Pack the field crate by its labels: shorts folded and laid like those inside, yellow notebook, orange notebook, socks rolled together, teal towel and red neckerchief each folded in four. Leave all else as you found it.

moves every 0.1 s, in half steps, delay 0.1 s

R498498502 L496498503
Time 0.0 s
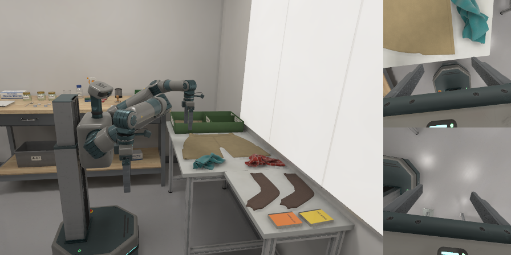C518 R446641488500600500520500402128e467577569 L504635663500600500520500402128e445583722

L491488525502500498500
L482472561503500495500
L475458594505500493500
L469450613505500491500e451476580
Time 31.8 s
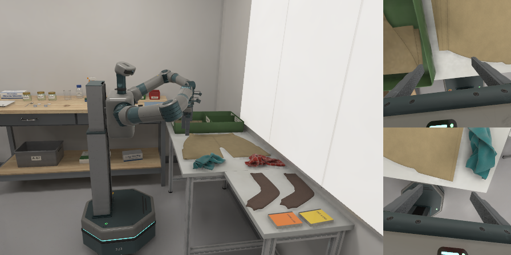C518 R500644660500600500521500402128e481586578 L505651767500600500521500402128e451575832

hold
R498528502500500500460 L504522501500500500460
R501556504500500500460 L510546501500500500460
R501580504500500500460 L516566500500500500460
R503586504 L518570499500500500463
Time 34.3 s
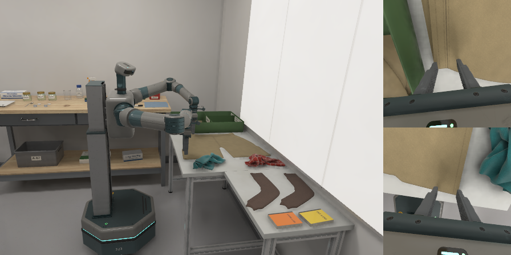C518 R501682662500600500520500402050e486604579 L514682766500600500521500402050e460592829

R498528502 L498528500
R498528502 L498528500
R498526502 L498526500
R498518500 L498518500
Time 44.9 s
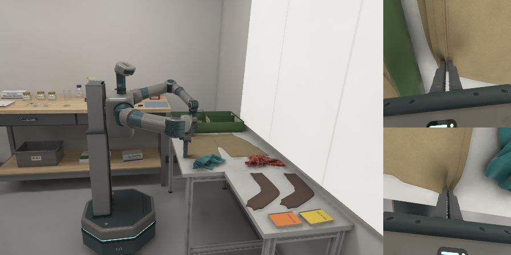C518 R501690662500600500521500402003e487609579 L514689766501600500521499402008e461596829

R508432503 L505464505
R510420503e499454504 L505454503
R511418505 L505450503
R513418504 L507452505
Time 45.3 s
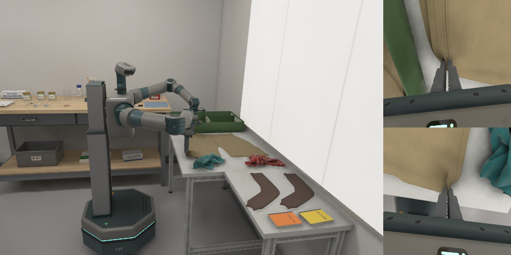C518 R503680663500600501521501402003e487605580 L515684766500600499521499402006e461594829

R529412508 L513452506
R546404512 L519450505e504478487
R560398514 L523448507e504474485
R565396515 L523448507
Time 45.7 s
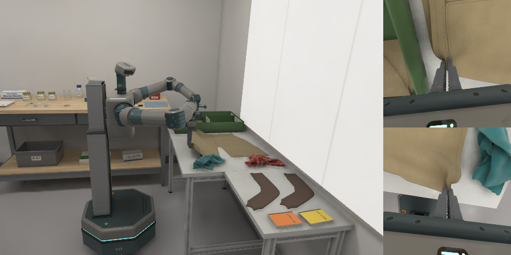C518 R509666664499600500521500402003e487598581 L518676766500600500521500402006e460590828

R565396515 L523446507
R567398517 L525448507
R577408519 L529454508
R590420522 L534460509
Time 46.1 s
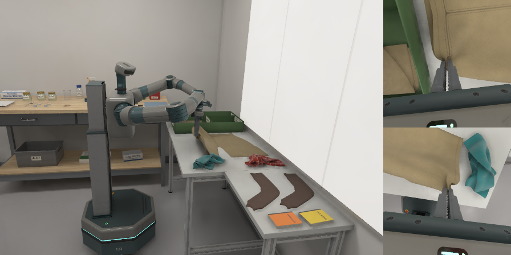C518 R520649667499600500521500402003e489590587 L522668767500600500521500402006e461586826

R600430522e527468565 L538464509
R604432524e528466573 L538466511
R606432523e527468577 L538466511
R598436523e528472581 L536468509
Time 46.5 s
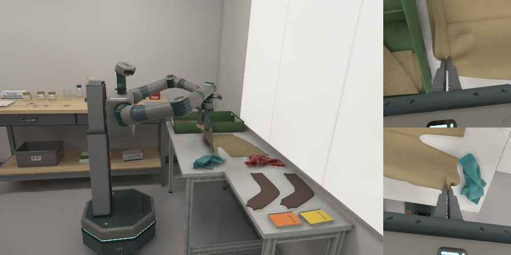C518 R537637670498600500521501402003e493585597 L529662768500600500521500402006e462585823

R571454516 L525476509500500500500
hold
hold
hold
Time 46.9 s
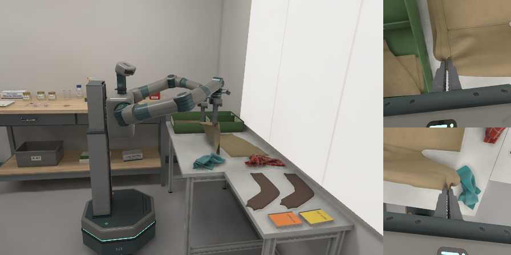C518 R548631673499600500521500402003e497581607 L533658769500600499521499402006e464584820

hold
hold
R500498498
hold
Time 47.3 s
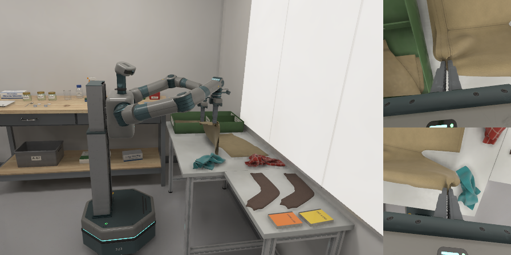C518 R548630673499600500521500402003e497581607 L533658769500600499521499402006e464584820

hold
hold
hold
hold
hold
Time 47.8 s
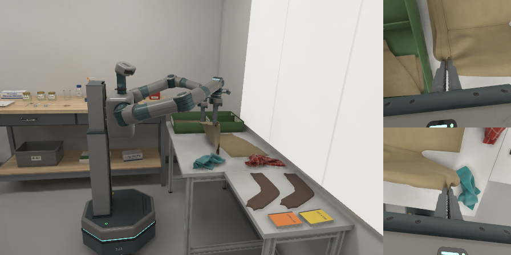C518 R549630673499600500521500402003e497581607 L533658769500600499521499402006e464584820

hold
hold
hold
hold
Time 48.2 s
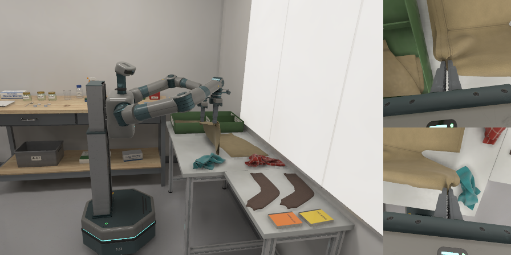C518 R549630673499600500521500402003e497581607 L533658769500600499521499402006e464584820

hold
hold
hold
hold
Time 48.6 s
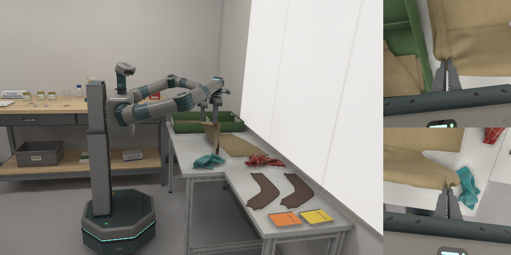C518 R549630673499600500521500402003e497581607 L533658769500600499521499402006e464584820

hold
hold
hold
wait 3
B502500500
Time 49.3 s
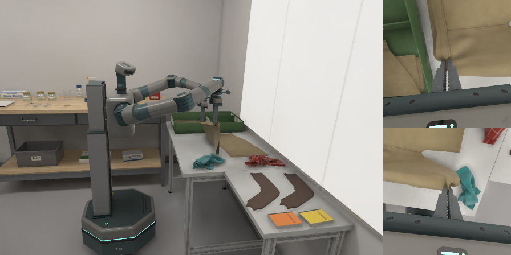C518 R549630673499600500521500402003e497581607 L533658769500600499521499402006e464584820

B508500500
B517500500
B527500500
B536500500
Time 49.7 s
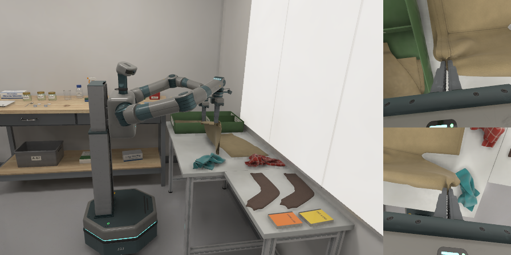C518 R553630674500600500521500402003e500581608 L537657770501600499521499402006e467584821

B542500500
B547500500
B549500500
B548500500
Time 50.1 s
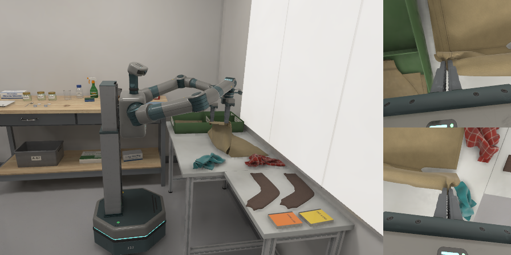C518 R571630678499600500521500402003e517581612 L556658774500600499521499402006e484584824

B545500500
B541500500
B534500500
B525500500
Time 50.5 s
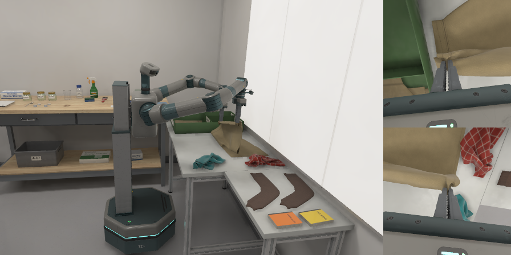C518 R590630681499600500521500402003e536581616 L574658778500600499521499402006e503584828

B515500500
L492496501
hold
hold
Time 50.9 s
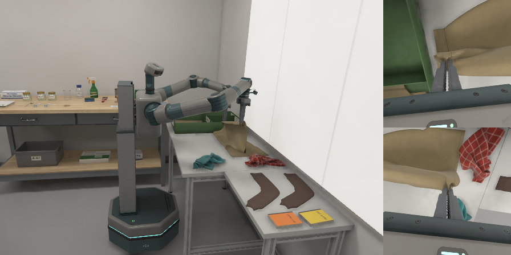C518 R595630682499600500521500402003e543581617 L579658779500600499521499402006e510584830

R500500498500502498500
hold
hold
hold
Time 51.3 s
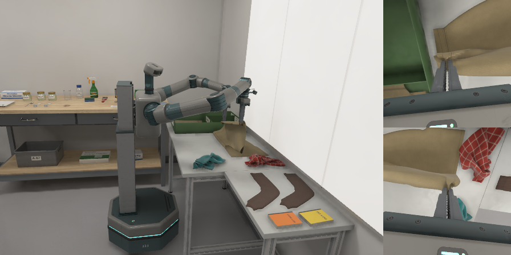C518 R595630682499600500521500402003e543581617 L579658779500600499521499402006e510584830

hold
R496498501500500500500 L496498501500500500500
R498498500
hold
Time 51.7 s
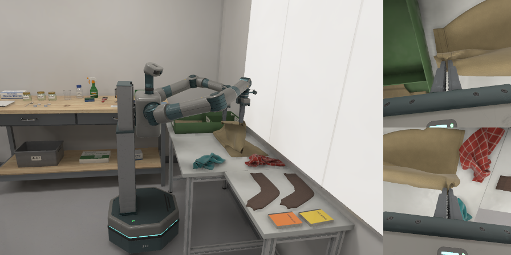C518 R595630683499600501521501402003e543581617 L579658779500600499521499402006e510584830

hold
hold
hold
hold
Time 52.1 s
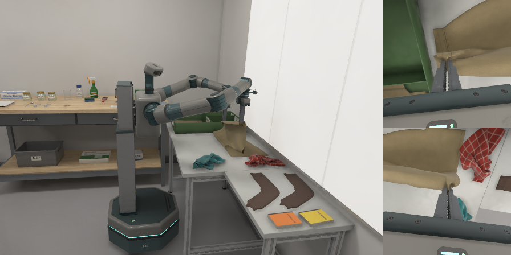C518 R595630683499600501521501402003e543581617 L579658779500600499521499402006e510584830

hold
hold
hold
hold
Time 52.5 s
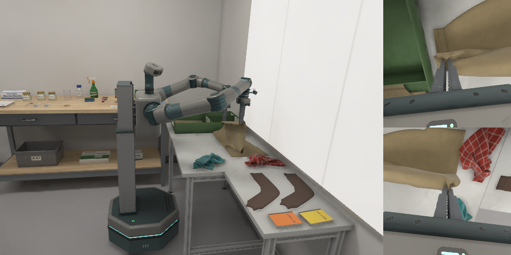C518 R595630683499600501521501402003e543581617 L579658779500600499521499402006e510584830

hold
hold
hold
hold
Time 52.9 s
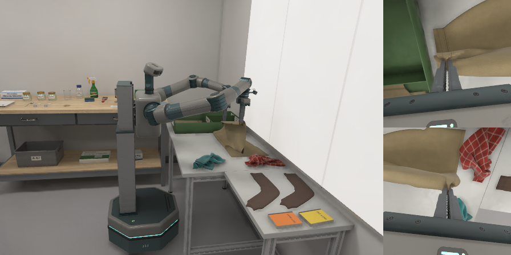C518 R595630683499600501521501402003e543581617 L579658779500600499521499402006e510584830

hold
hold
hold
hold
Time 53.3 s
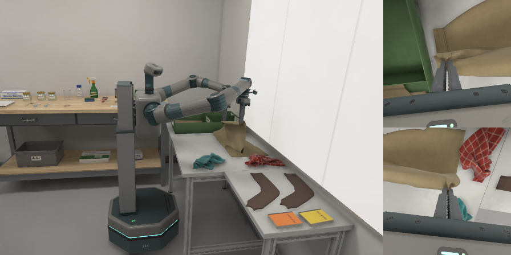C518 R595630683499600501521501402003e543581617 L579658779500600499521499402006e510584830

hold
hold
R508516501498500502500 L492508501499500506500
R519534503497500506500 L486516500498500514500
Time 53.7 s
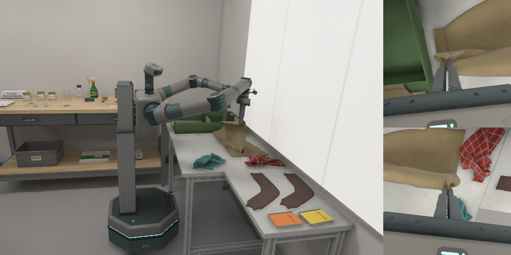C518 R595631683499600501521501402003e544581617 L579658779499600499521499402006e510584830

R527550504497500508500 L482522499497500521500
R531556506495500511500 L481524497495500523500
R531554504497500508500 L479524497495500525500
R529554506497500508500 L477524495495502523500
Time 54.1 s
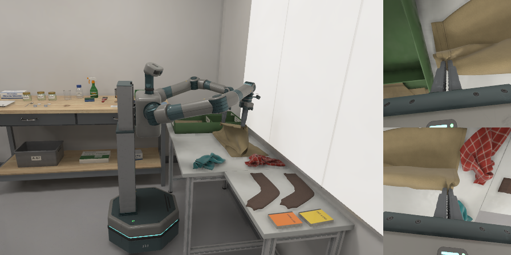C518 R600640683492600499521501402003e547586623 L576662778487599496521499402006e513588827

R527552506497500508500 L477524497497502523500
R529554506495500509500 L479524497497500523500
R535556507497500506500 L492524499497500523500
R542562508e522534555 L502526502497500521500
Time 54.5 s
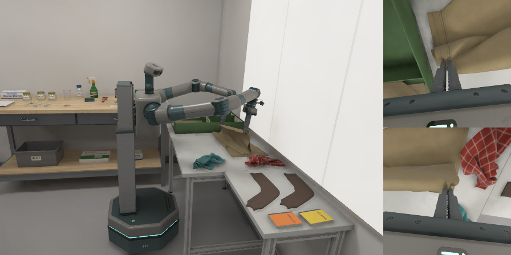C518 R605648684487599497521500402003e550590628 L574666778475597494521500402006e516592825

R548564509e518532554 L513528504497500519500
R550564511 L515528504496500517500
R550564511 L517528506496500517500
R548566511 L517528506496502517500
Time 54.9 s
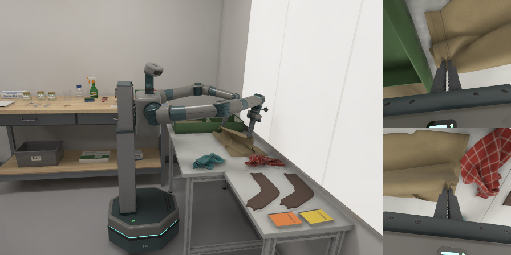C518 R613659686486599497521501402003e553595636 L576671778465593492521500402006e521598818

R550566509 L517528506496502517500
R546562510 L515528506498502516500
R533542505 L509518505
L503510504501500506500
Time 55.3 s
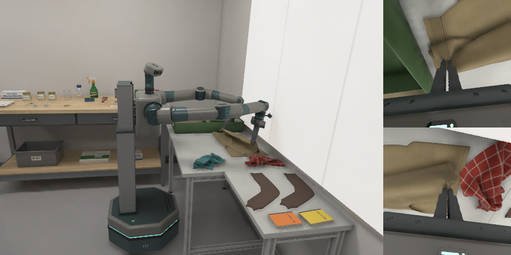C518 R621670688485599498521501402003e556603646 L580676779456589490521499402006e526606808

R504504499
hold
hold
hold
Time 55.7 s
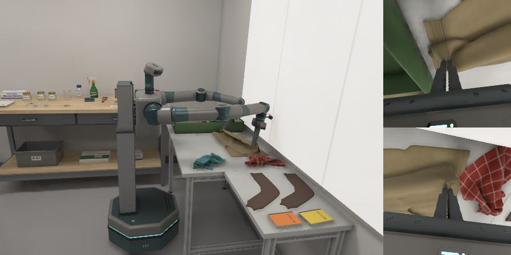C518 R623671688486599497521500402003e556605650 L580676779454588490521500402006e527608804

hold
hold
R494492497 L492496501
R479472493 L486488500502502498500
R462450489 L478478499501502494500
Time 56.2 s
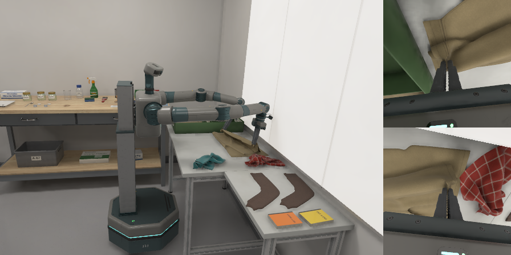C518 R622671688486599497521500402003e556605649 L580676779454588490521500402006e527608804

R448432487 L471470498503502492500e480464543
R441424486e489454447 L467466497503500490500
R439422484 L467466497503500492500
R439424484 L467466497501500492500
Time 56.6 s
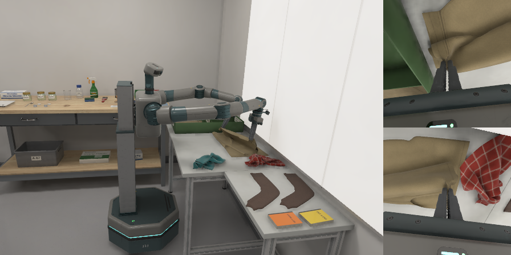C518 R615662687487599497521500402003e554599640 L576672778458590491521500402006e524603812

R440424486 L469468496501500492500
R440424486 L469468496503500492500
R435426485498502502500 L469470494503500492500
R431428483499502504500 L467474495
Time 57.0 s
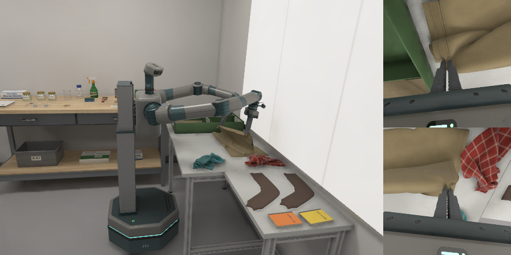C518 R606650685487599497521500402003e551592631 L571667777463592492521500402006e520597819

R429428482 L467478495501500494500
R429428482499500504500e475452465 L467482495
R427430482499500504500e473444469 L467482495501502496500
R425432482499500504500e472442472 L467482497501500496500
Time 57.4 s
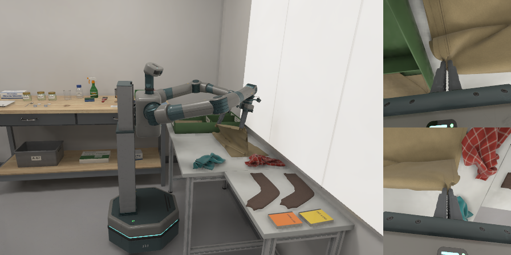C518 R595639682485599497521500402003e548586623 L567664776466594493521500402006e517593824

R423446481497500506500e467444468 L467480497501500494500
R418462479497500506500e469454466 L465482497
R416474477497500506500e470468462 L465482497501502496500
R418480477497500506500e474482461 L467484497501502496500
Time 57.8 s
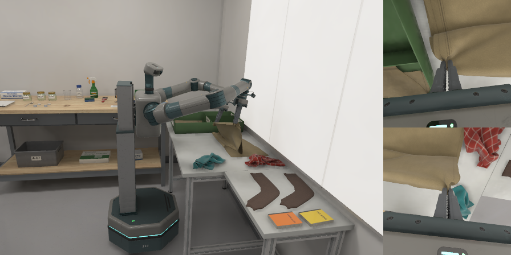C518 R583631680483598496521500402003e542577617 L562661775468595493521500402006e513590828

R441484482 L475486497
hold
R485494494
hold
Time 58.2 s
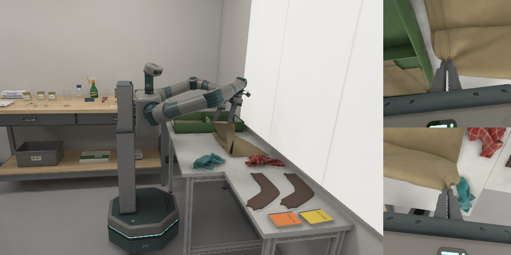C518 R574629678480598496521500402003e538574612 L558660774470595493521499402006e511588831

hold
hold
hold
hold
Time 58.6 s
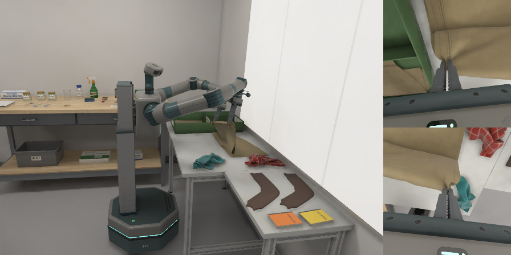C518 R574629677480598496521500402003e538574612 L558660774470595493521499402006e511588831

hold
hold
hold
hold
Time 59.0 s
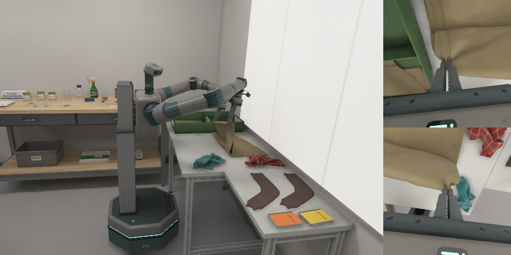C518 R574629677480598496521500402003e538574612 L558660774470595493521499402006e511588831

hold
hold
hold
hold
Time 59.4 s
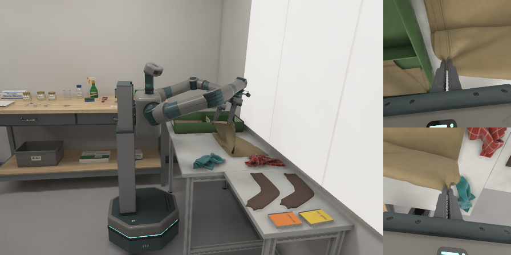C518 R574629677480598496521500402003e538574612 L558660774470595493521499402006e511588831

R504510499 L503506504500500502500
R512526500 L507514505501500504500
R518538501 L511520507501500506500
R520542501 L511522507499500508500
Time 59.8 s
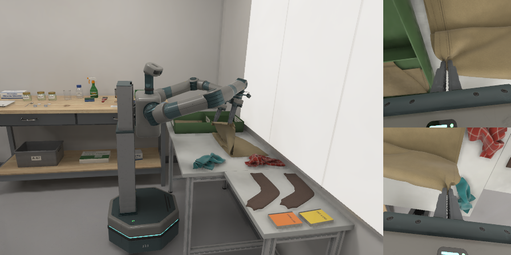C518 R575632678480598496521500402003e539575612 L559661775468595493521499402006e512589830

R520542501500500500500 L511520507
R522544501 L511520507499502506500e519516477
R533550503 L517522508499502508500
R543562506 L523526509499502510500
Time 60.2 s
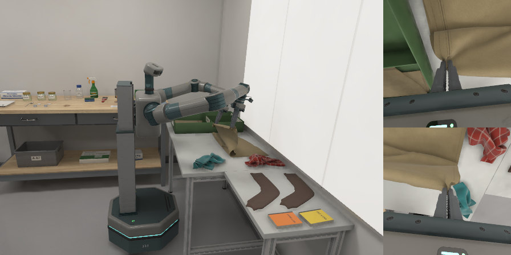C518 R580640678479598496521500402003e542581614 L562665775463593492521499402006e515593827

R552570509e527534537 L530528510499500510500
R556574510 L532530510499500510500
R556572510 L530530510497500510500
R556572510 L530528510497500510500
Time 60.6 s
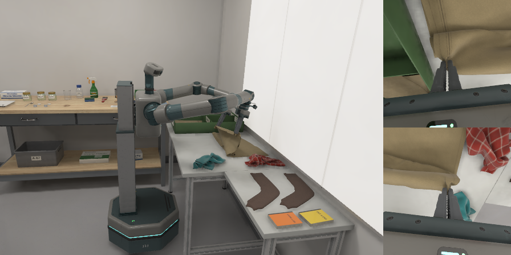C518 R589651679479598496521500402003e545585618 L567669777458590491521500402006e519597822

R556568512 L530526510
R559564514 L529522508
R560562514 L527520508
R560560514 L525518509
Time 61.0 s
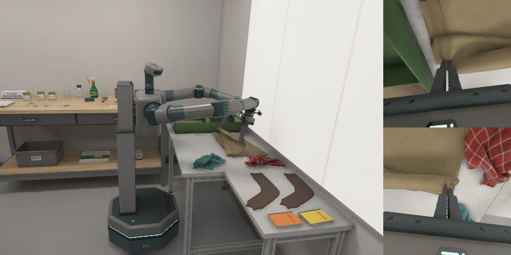C518 R600664682479598496521501402003e551594627 L573674778454588489521499402006e524604813

R560560514 L525518509
R559558514e518540570 L523518507
R542542508 L517512506
hold
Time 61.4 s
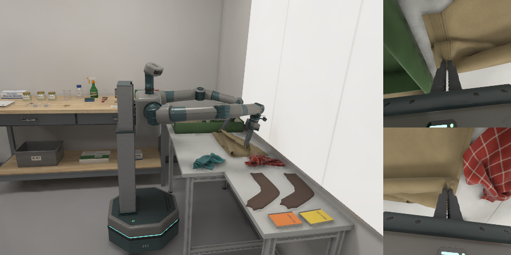C518 R609673684479598496521501402003e553599635 L577677779454588489521499402006e525607809

hold
hold
hold
hold
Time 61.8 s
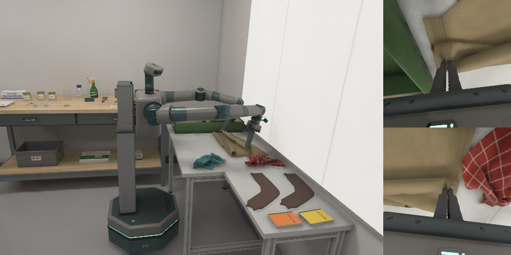C518 R611675684480598496521500402003e554601638 L578678779455588490521499402006e526608808

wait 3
R498496500
R510500501499502496500 L498500502
R523502505499502494500 L503502504
R531506506501500492500 L505504503502502498500
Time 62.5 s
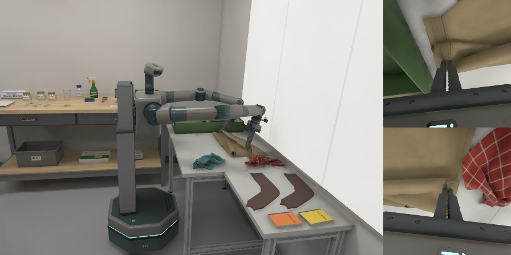C518 R611675684480598496521500402003e554601638 L578678779455589490521499402006e526608807

R535506507501500492500 L505504503
R535508505501500490500 L505504503
R535506505501500490500 L505504505502500498500
R537508505501500490500 L505504505
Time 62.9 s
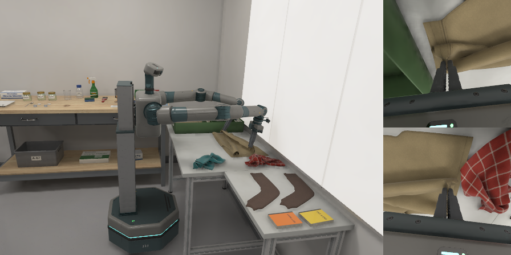C518 R618677685484599497521500402003e555603643 L580679779456589490521499402006e527609805

R537506505501500490500 L505504505502500498500
R537508505501502490500 L505504505502502498500
R535506503501502490500 L503502506502502498500
R524504501 L501502506
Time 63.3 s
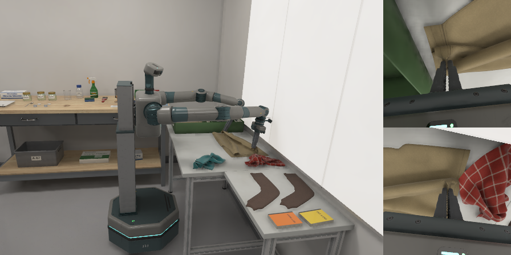C518 R623678687488599498521501402003e556605647 L582680779457590490521499402007e527609804

R514500496
hold
hold
hold
